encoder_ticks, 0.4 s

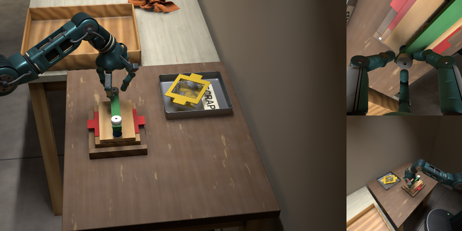R joints 7 24 88 -10 -73 -166, 568 -81 118, 0 0 -100, -93 37 0, 40, tips 0 -28 152, 25 14 152, -25 14 153. Torso joints 796. Base. Camera -142 -1124 1061, 52 56 -64, 75 -66 2
2131,2319,3053,1938,1215,156,40,0,-28,152,25,14,152,-25,14,153,796,0,0,2048

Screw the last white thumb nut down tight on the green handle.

2128,2320,3047,1921,1216,181,38,0,-26,153,23,13,153,-22,13,153,796,0,0,2048
